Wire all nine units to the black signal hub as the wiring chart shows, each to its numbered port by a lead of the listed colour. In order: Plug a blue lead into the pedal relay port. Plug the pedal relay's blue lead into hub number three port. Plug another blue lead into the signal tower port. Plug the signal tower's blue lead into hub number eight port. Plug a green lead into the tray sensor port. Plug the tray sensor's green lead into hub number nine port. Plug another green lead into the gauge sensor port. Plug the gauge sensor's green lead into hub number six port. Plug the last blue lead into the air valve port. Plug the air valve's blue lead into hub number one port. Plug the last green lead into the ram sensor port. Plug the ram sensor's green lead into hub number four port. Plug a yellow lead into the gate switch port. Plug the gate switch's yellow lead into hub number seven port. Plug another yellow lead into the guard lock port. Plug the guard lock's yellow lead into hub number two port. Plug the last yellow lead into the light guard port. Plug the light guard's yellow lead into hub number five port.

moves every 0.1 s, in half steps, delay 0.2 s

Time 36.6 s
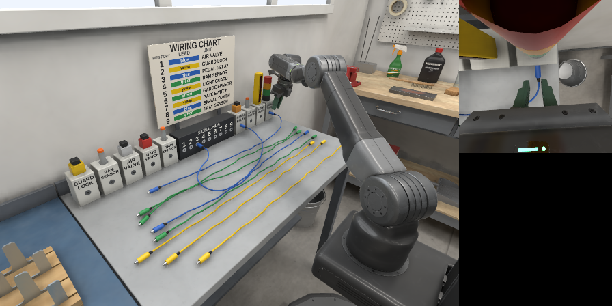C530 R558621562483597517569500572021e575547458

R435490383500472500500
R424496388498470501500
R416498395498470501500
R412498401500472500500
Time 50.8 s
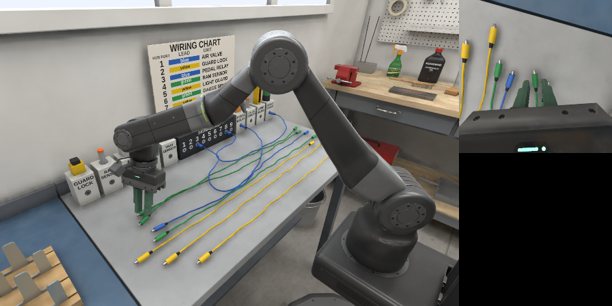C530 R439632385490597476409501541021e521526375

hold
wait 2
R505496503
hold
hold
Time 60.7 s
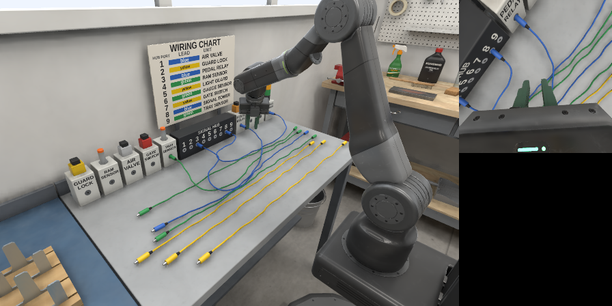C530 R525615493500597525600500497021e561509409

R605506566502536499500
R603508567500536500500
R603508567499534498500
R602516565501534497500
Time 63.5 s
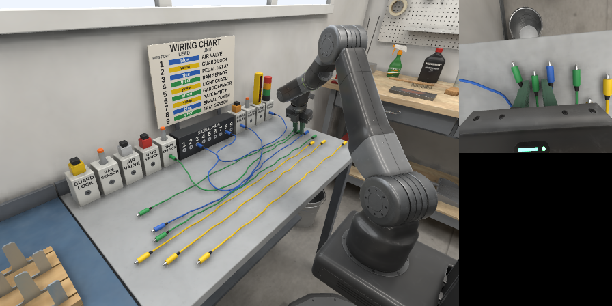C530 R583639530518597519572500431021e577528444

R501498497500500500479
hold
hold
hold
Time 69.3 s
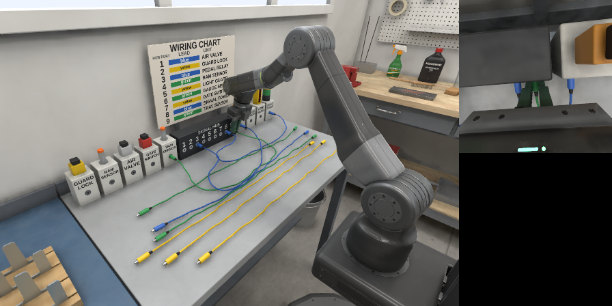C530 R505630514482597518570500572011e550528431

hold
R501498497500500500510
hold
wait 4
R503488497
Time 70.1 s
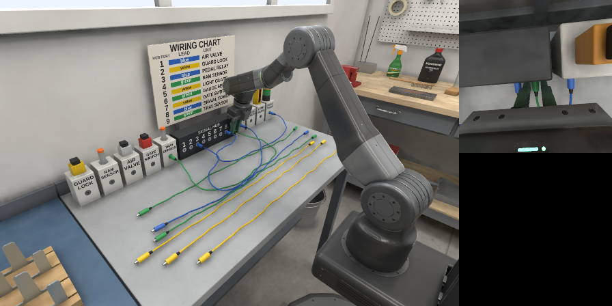C530 R505630514482597517570500572019e550528431

R512462492503500501500
R527434487503506501500
R549418488500518500500
R569426498500530500500
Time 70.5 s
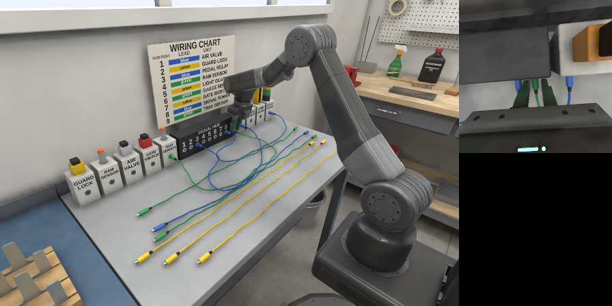C530 R506627514482597518570500572021e552526429

R588450517500542500500
R600474534500550500500
R605494543500552500500
R606506545500550500500
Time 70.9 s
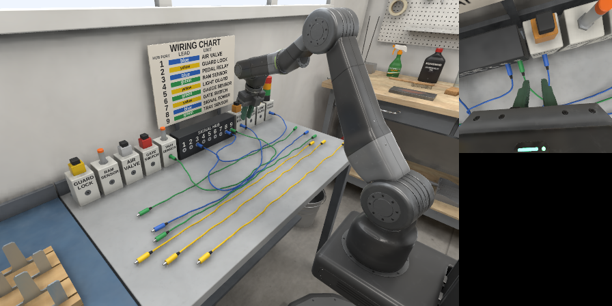C530 R520613514485596522583500556021e561517423

R603514543500550500500
R601520544499552498500
R601526544499552498500
R601532542500552500500
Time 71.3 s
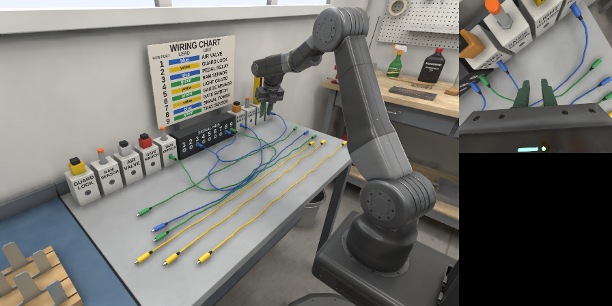C530 R542614524494597525598501521021e568517428

R598538539502552499500
R594544534502550499500
R586548530502548499500
R573546524500544500500
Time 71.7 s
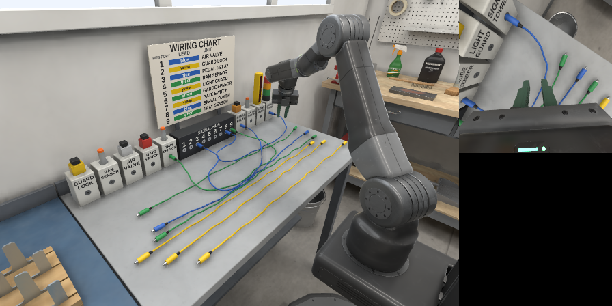C530 R564621533504597525598500482021e573522436

R554536516500536500500
R534522507501524497500
R513508502501512497500
hold
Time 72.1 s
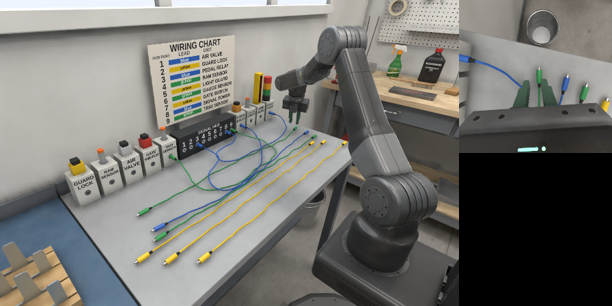C530 R579630539512597522588500452021e577529445

R499498498
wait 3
R499498496
hold
hold
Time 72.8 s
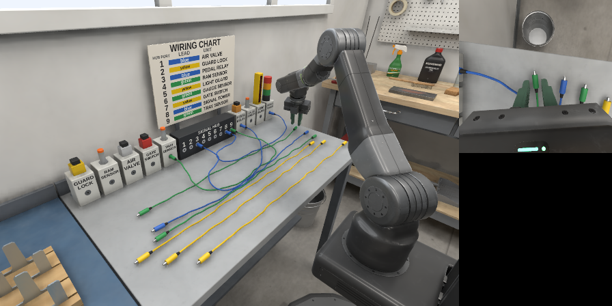C530 R581632539514597522585500448021e577530446

hold
R501510496
R501524496501498502500
R499530496
R499524496
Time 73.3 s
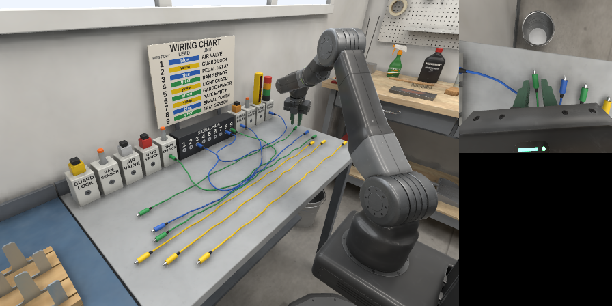C530 R581632539514597522585500448021e577530446

R499514496
R501506497
hold
hold
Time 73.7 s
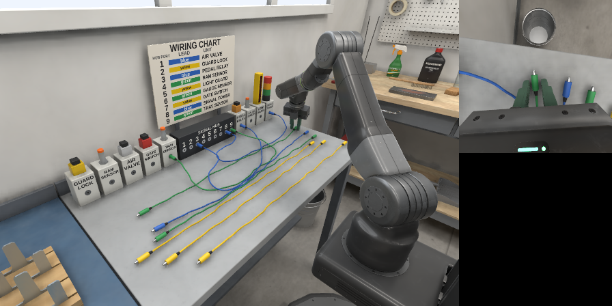C530 R581638539513597522586500448021e577532448

R499498498500500500479
hold
hold
hold
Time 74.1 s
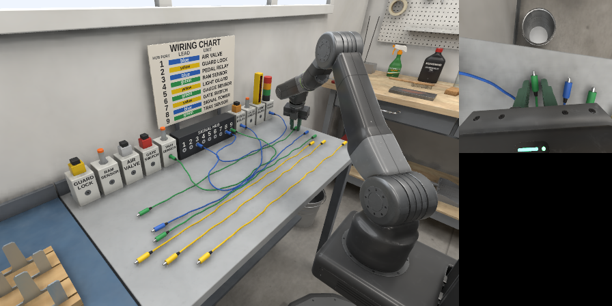C530 R581639539513597522586500448021e577532448

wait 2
R499470496500494500500
R499442496500486500500
R501420496502474499500
R500416494500460500500
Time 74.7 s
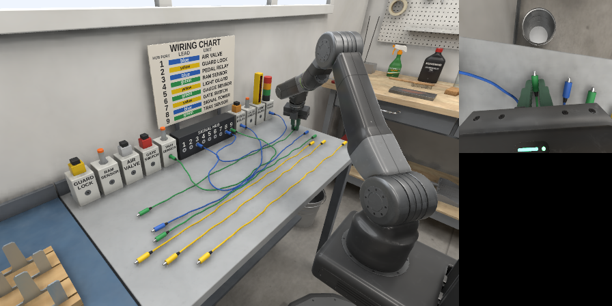C530 R581637539513597522587500450011e577531447

R494418483500452500500
R485430473500450500500
R468450462500450500500
R452468459500450500500
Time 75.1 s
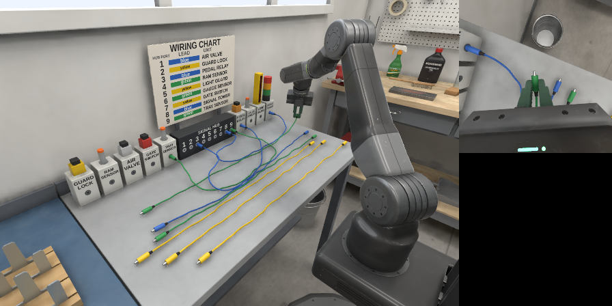C530 R580620538506597525597500474011e580523439

R432488460499450498500
R413504468500450500500
R399516483500450500500
R394524498500450500500
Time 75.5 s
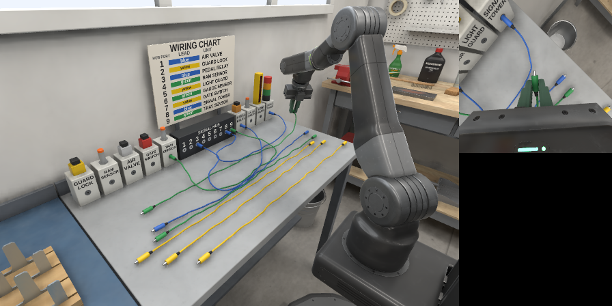C530 R573613531498596526600500507011e579516431

R396532510500450500500
R407538519501452502500
R427538522501454502500
R446538522501458502500
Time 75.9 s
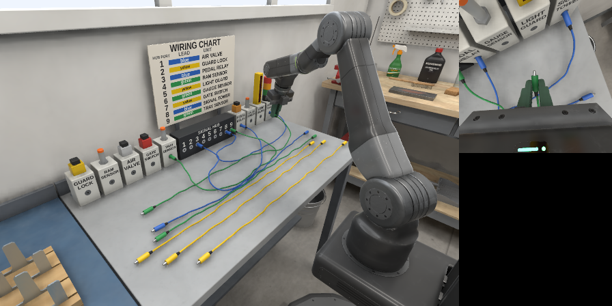C530 R549618529489597523588499547011e571520434

R462538519500472500500
R473536515500486500500
R485522507
R496506501
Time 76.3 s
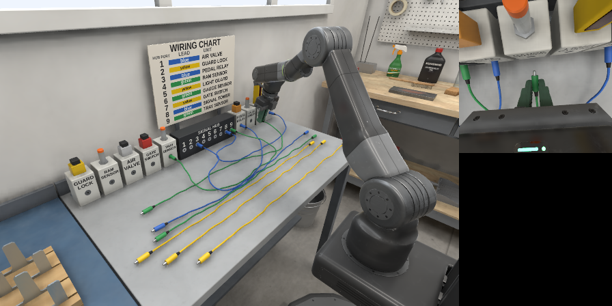C530 R536627534482597518571500570011e565530441

hold
hold
R495498504
R489498510
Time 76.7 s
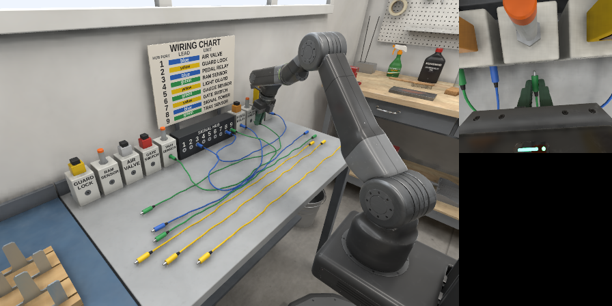C530 R534630535482597518570500572011e564532443

R487498511
R489498510
R489498510
R487498511
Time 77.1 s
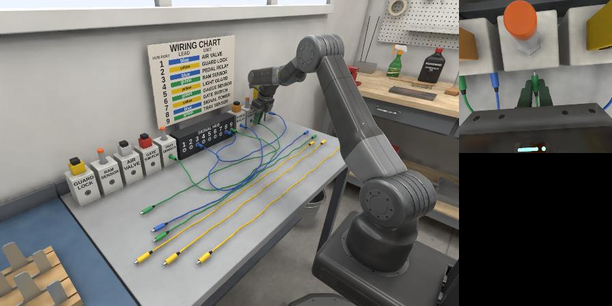C530 R532630537482597518570500572011e563534444

R485496513
R484496514
R487498513
R494498506
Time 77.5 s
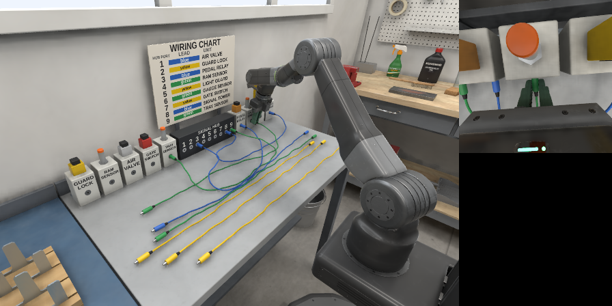C530 R531630539483597517570500572011e561537446

R497498503
R500498500
hold
R499496498
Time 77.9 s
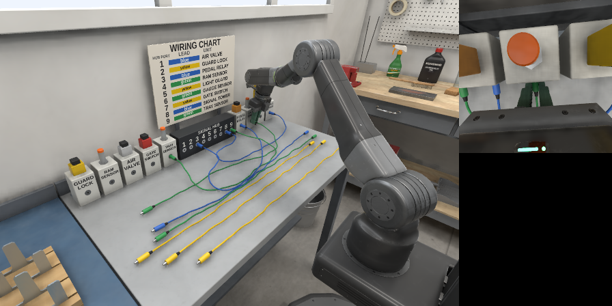C530 R530630540482597517570500572011e561538446

hold
hold
R499496498501500502510
hold
hold
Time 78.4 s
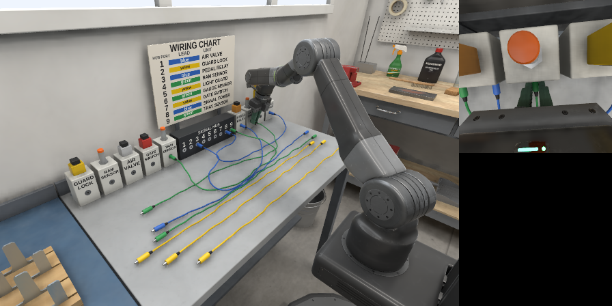C530 R530630540482597518570500572011e561537446

hold
R506484494
R514456485
R514430466502496499500
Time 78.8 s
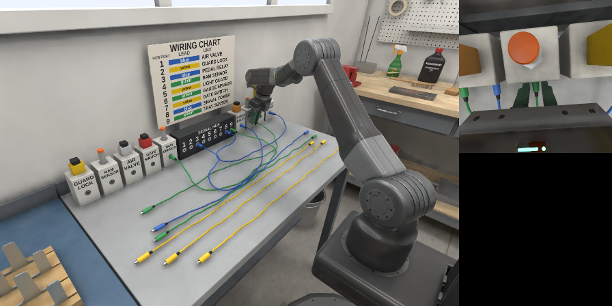C530 R530630540481597518570500572021e561537446

R509416440500490500500
R493426416500482500500
R472452398500474500500
R452480388499470498500
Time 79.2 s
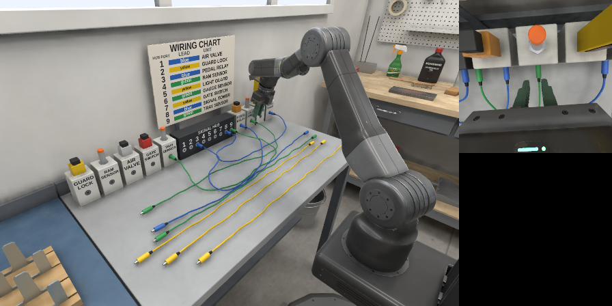C530 R532620535481596518568500573021e565527438

R443494386499468498500
R435498389500466500500
R429502391498468501500
R426504394498468501500
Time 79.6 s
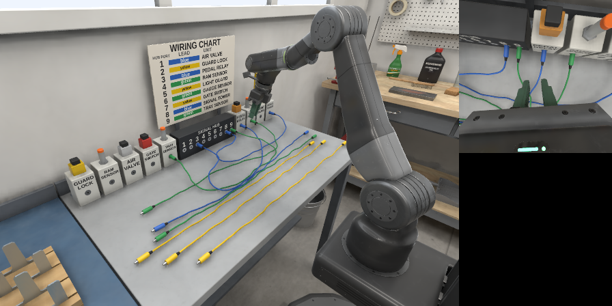C530 R525612514478597514553499585021e565515423

R425506396500468500500
R424506399500468500500
R423506397498468501500
R424506399498468501500
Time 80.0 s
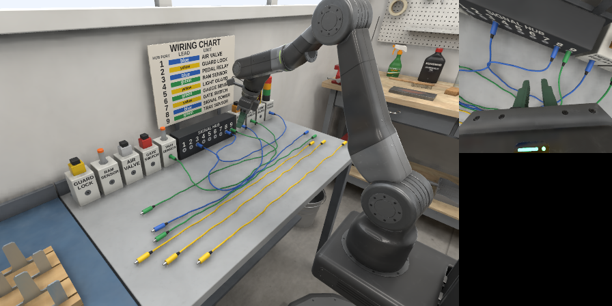C530 R508613488475597508529499596021e561510412

R426504398500468500500
R426506398500468500500
R424506399498468501500
R424506399498466501500
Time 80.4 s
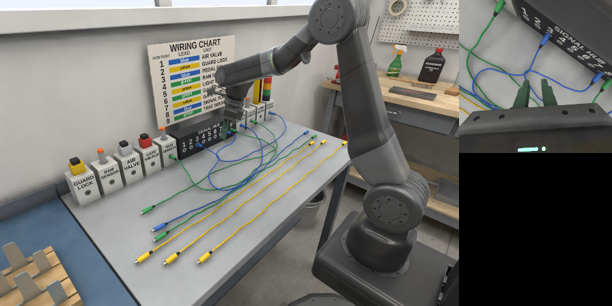C530 R492614467475597502505500600021e555509403

R424506399501468502500
R426506398501468502500
R426506400498468501500
R426506400498468501500
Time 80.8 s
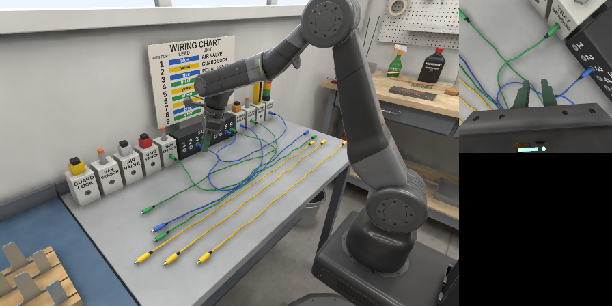C530 R475616445475597496481499598021e549509396

R424506401500468500500
R426510400500468500500
R429520402498468501500
R435534406499468503500
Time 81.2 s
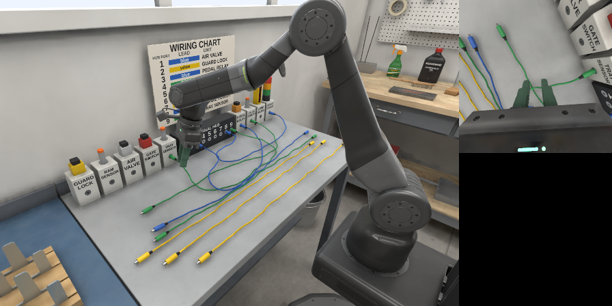C530 R459617424477597490459500591021e540512388

R440546410499470503500
R451550424498472501500
R465546440500476500500
R478532461501482502500
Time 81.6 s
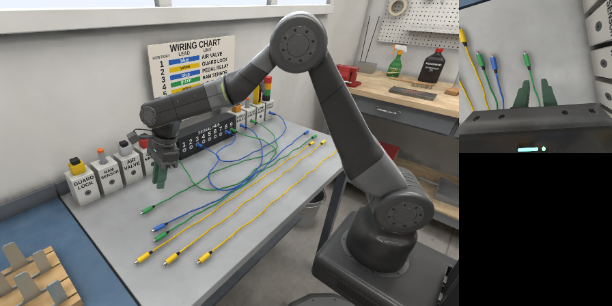C530 R444625404480597484439500579021e529519382

hold
R501500497
hold
hold
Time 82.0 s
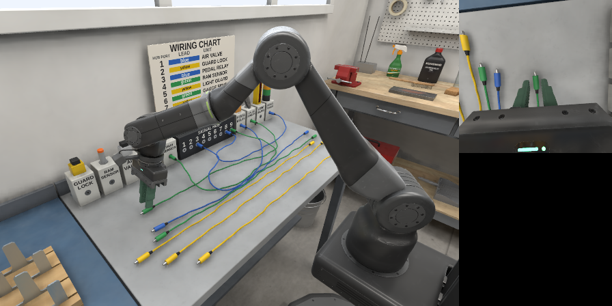C530 R438632395482597482429500570021e523524378

hold
hold
R503498503
hold
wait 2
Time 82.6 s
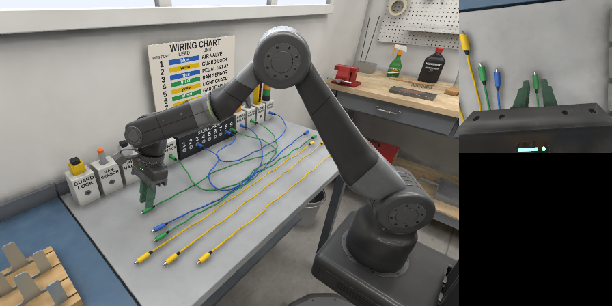C530 R438632395482597482429500570021e523524379

R504512501500498500500
R505524503
R503530503
R503524501
R504514499
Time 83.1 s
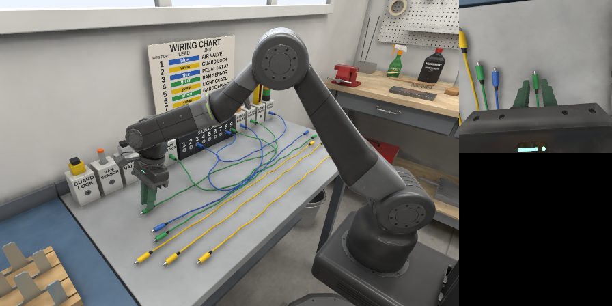C530 R439634395482597482428500570021e522525379

R504506499
hold
hold
R503498501500500500479
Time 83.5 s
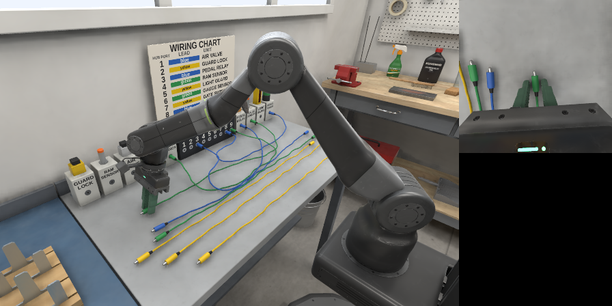C530 R439638395482597482428500570021e520527379

hold
hold
hold
hold
hold
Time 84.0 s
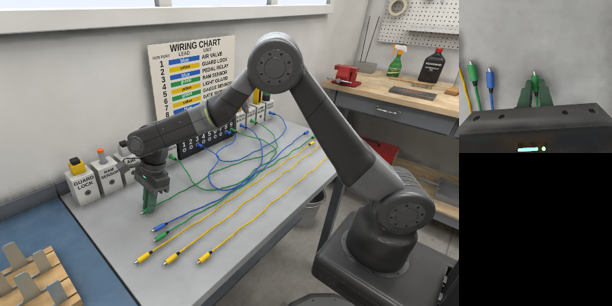C530 R439639396482597482428500570011e520527379

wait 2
R502474499500506500500
R503450501500516500500
R508432504500530500500
R516430509500542500500
R536430526500548500500
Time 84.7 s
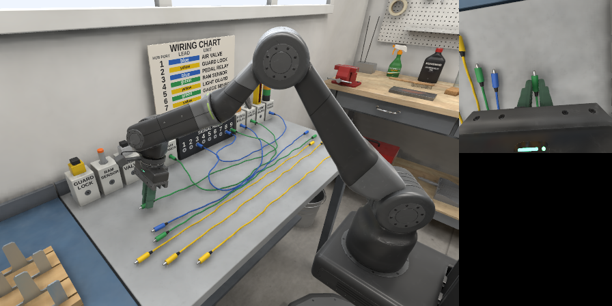C530 R439632396481597483434500576011e523525379

R555436545500550500500
R573444566500548500500
R582456580500546500500
R584470588499548498500
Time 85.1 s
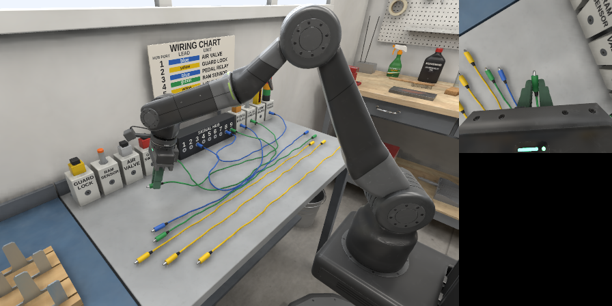C530 R447618403476597491465500594011e534515378

R582482593501548497500
R579490596502548499500
R578496600502548499500
R575498604500548500500
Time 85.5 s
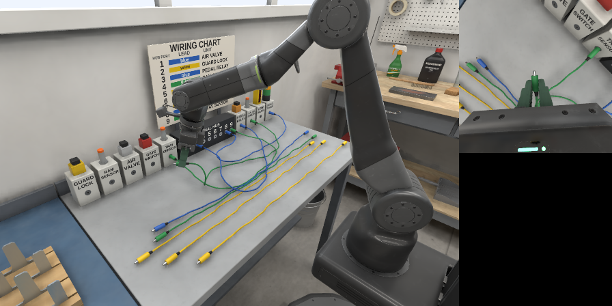C530 R464613422475597499499500600011e547507383

R569498605500550500500
R564498609502550499500
R560500611502548499500
R555500612502548499500
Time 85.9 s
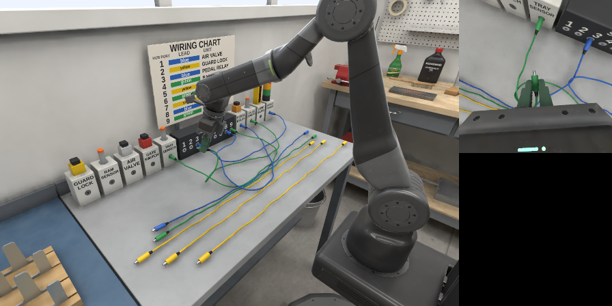C530 R479612444476597508535501594011e554505389

R549504614502546499500
R540522613502536499500
R530542608500524500500
R517558595
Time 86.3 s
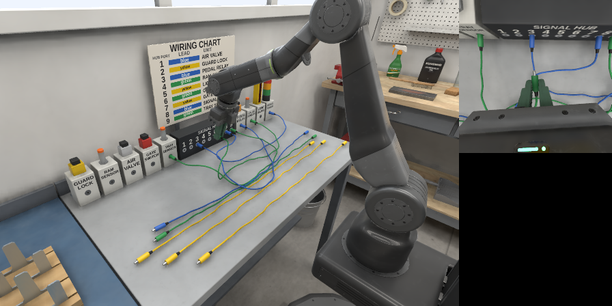C530 R489613465480597516562500579011e554507398

R509562583
R500554563503500501500
R494540544
R493522523
